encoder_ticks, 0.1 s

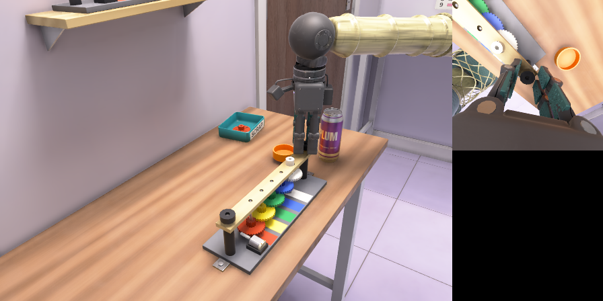R joints 110 42 89 107 -72 -97 -153, 681 -125 107, 0 0 -100, 63 -78 -1, 35. Torso joints 399. Camera 294 456 488, 65 -57 -50, -69 -72 -6
3295,2530,3056,3269,1225,947,309,35,399

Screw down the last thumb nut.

3292,2530,3059,3269,1224,945,195,35,399
